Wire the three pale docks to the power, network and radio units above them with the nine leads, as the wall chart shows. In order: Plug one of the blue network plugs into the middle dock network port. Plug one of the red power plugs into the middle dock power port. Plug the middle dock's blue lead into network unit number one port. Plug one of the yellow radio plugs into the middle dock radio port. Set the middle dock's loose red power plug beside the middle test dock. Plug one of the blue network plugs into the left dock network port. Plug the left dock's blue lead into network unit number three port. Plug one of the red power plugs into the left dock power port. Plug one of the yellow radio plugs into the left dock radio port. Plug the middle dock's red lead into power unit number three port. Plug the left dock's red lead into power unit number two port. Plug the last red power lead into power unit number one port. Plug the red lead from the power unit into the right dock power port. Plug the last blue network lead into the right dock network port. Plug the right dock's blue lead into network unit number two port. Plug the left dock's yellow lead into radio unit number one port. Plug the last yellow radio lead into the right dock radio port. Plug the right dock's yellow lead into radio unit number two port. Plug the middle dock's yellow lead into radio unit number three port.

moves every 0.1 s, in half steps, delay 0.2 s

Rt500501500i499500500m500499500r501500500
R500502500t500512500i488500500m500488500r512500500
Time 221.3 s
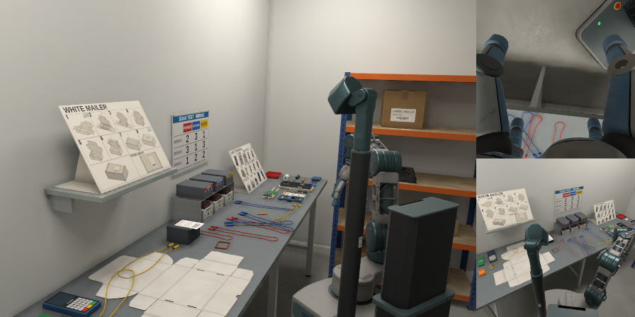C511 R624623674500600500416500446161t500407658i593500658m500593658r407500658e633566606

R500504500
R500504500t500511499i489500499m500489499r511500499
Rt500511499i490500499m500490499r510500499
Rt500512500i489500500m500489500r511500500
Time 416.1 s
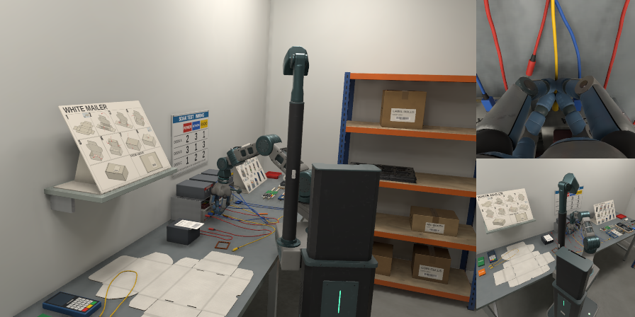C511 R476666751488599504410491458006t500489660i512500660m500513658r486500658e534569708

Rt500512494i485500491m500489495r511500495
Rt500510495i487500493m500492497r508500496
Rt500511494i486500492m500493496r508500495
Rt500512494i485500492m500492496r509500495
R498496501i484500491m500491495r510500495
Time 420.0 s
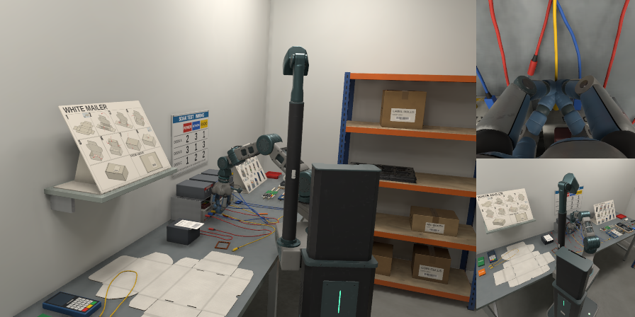C511 R476665751488599504410491458000t500490657i511500658m500509655r490500655e535568708

Rt500496500m500504501r496500501
Rt500500501i501500500
R503496498t500504500i497500500m500497500r503500500
R509484496t500500499i499500500m500499500r502500500
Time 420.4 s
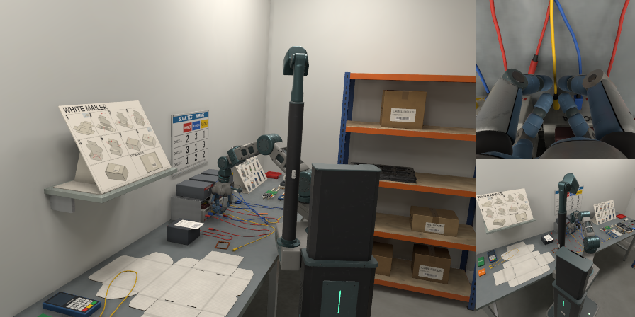C511 R476665751488599505410491458019t500480657i519500657m500519657r481500657e535568708

R517472496500502500500t500510495i484500492m500484492r517500492
R523466498502510506500t500501500i499500499m500499499r501500499
R527468503505520511500t500510496i485500492m500485492r515500492
R528476512507528517500t500510494i484500490m500484490r516500490
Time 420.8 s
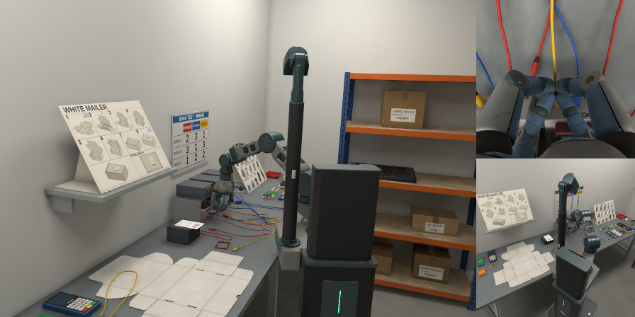C511 R479661750488599505409491459006t500487655i511500654m500512654r489500655e537566707

R529486516509534520500t500520487i470500479m500470478r530500478
R528496519511536519500t500513492i479500486m500478485r521500485
R527500518512532516500t500506497i488500493m500487493r512500493
R517500510509520509500t500501500i497500498m500495498r504500498
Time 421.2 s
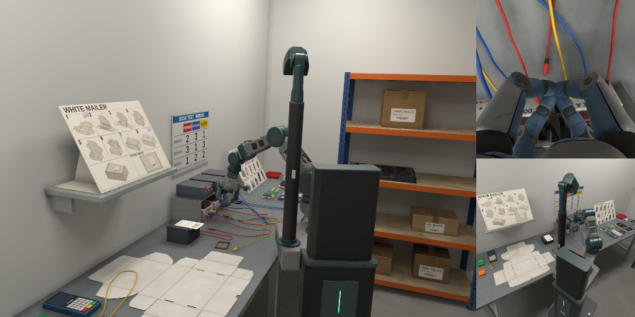C511 R484656753477596515404481479001t500490654i509500653m500510654r491500653e547558705

Rt500510495i484500490m500482489r517500489
R500500500t500496502i505500503m500504502r496500502
Rt500504498i492500496m500492495r508500495
Rt500511493i482500488m500481488r519500488
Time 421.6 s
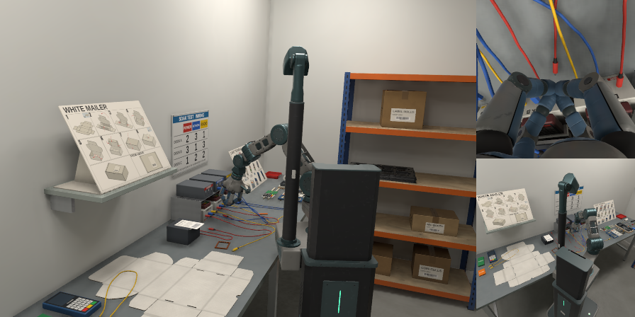C511 R487656755474594523403476490003t500489654i510500654m500511654r491500654e550555703

R500502500497500500500t500514492i479500486m500478486r522500486
R503516498493500493500t500512493i481500487m500480487r520500487
R505532497487500485500i481500488m500480487
R505542497483500480500r519500488
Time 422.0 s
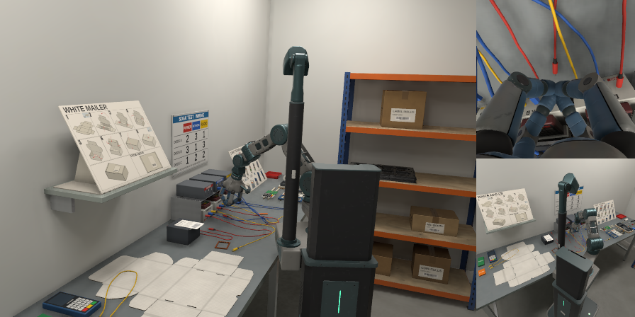C511 R487657755475594521403477490002t500489654i509500653m500510654r491500654e550555703

R505544494483500480500t500511494i482500489
R507538495485500482500m500480488
R505528497488500486500t500510494i483500489m500481488r518500488
R502514499t500506497i489500493m500488493r511500493
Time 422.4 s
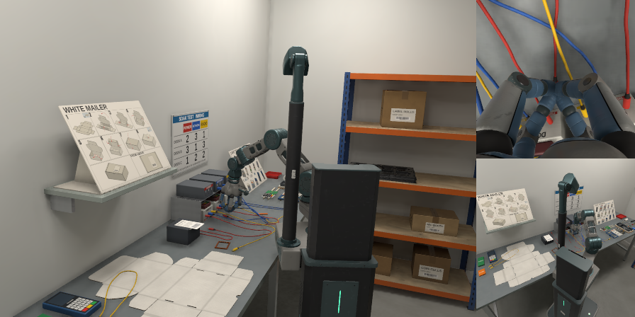C511 R489666754489599510401489492003t500489654i509500654m500510654r491500654e543562707

R502506499t500498501i501500500m500500499r499500500
R500508500500500500500t500493503i509500503m500507503r491500503
R500518500i509500503m500507503r491500503
R500522500
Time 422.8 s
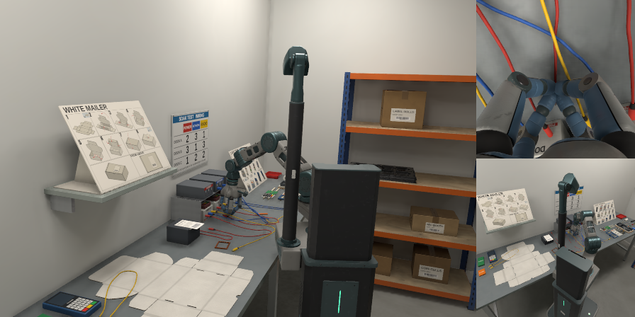C511 R489669753493600506400493493006t500487655i511500654m500512655r489500655e540565709

R500518500
R500510500
Ri501500501
Rt500499501
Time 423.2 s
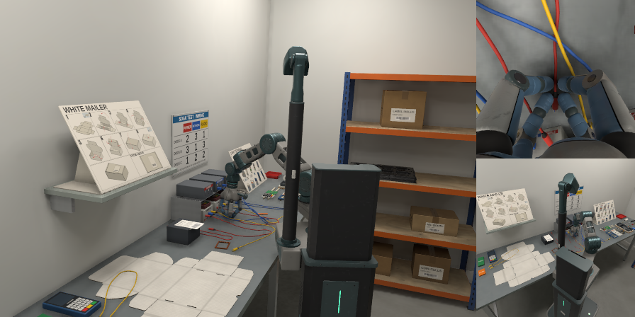C511 R489673753493600506400494493017t500483657i518500657m500518657r482500657e539567710

Rt500498501
hold
R500500500
R500496500t500504501i496500501m500495500r504500500
Rt500504500
Rt500506500i495500500m500495500r505500500
Rt500506500i494500500m500495500r505500501
Rt500505500i494500499m500495500r505500500
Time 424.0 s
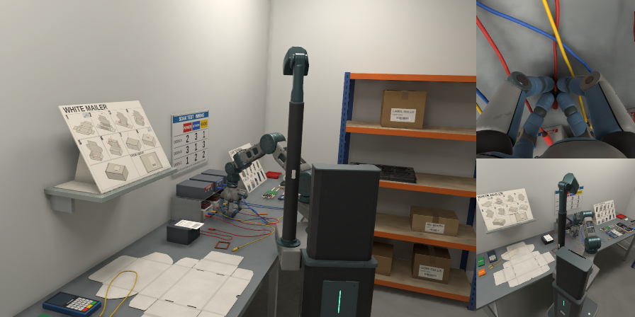C511 R489672753493600506400494493011t500485658i515500658m500515658r484500657e539567710

Rt500506500i494500500m500494500r505500500
Rt500507499i493500499m500493499r507500499
Rt500508499i492500499m500492499r507500499
Rt500509498i490500498m500491498r508500499
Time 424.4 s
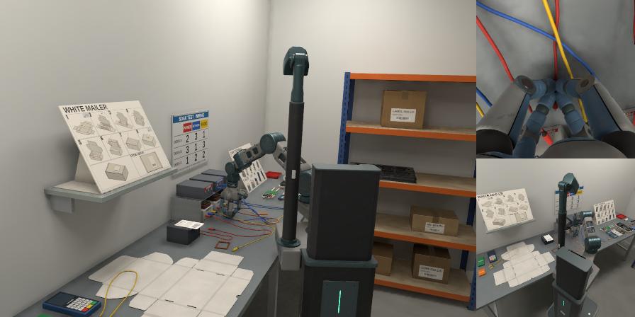C511 R489672753493600506400494493003t500489659i512500659m500511659r488500658e539567710

Rr509500498
Rt500516492i480500489m500481490r518500490
Rt500531480i458500469m500460470r539500471
Rt500542466i445500445m500447447r552500448
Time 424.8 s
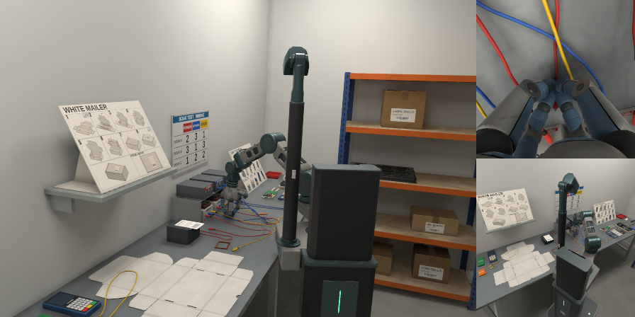C511 R489671753493600506400493493001t500490661i511500662m500510661r489500661e539567710

Rt500544462i443500439m500445441r554500442
Rm500446441
R500498500
R500486500
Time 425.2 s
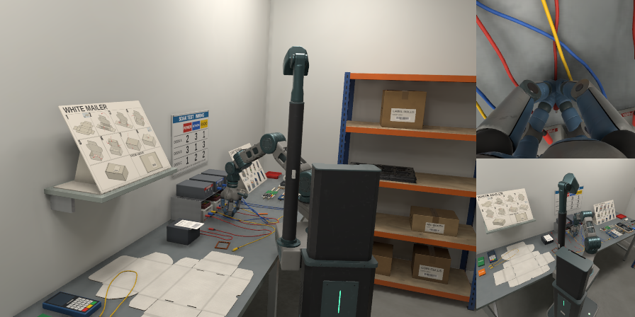C511 R489672753493600506400494493000t500492660i509500661m500508660r491500660e539567710

R502472499
R503466498
R503468498
R503482498
